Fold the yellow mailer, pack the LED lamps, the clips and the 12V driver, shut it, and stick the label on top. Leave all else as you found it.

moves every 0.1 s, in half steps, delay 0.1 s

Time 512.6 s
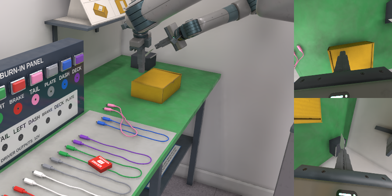C524 R523619677446553565447418523000e635553656 L504633618509598515541482589000e503550524

R511496366e472546463
R511498364500504500500e468548458
R511496366e465550454
R511498364500504500500e462552447
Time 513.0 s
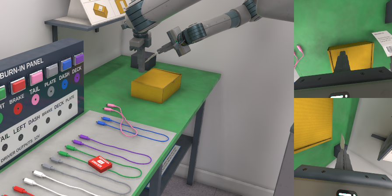C524 R525619653447554566448418524000e631562649 L504633618509598515541482589000e503550524

R511498366e458554441
R510498372502504500500e459552439
R508496412e469536456
hold
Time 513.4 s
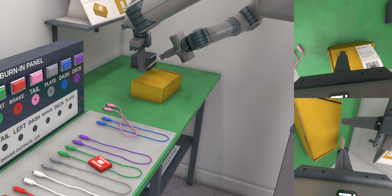C524 R527619630448553567448418525000e624571639 L504633618509598515541482589000e503550524

R501498490
hold
hold
hold
